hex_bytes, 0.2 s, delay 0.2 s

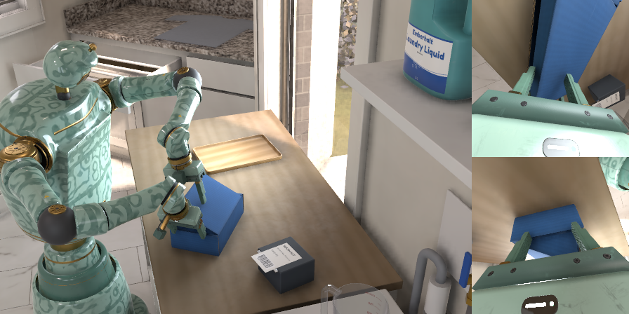R -170 978 1300, 14 90 41, -95 0 32, 80. L -160 934 1399, 20 98 -7, 93 -21 -31, 58. Base. Camera 1057, -2 49 87, 100 3 0

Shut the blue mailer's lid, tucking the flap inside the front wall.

80080080080080080046280279885C86D7EE7FE6FF800800800
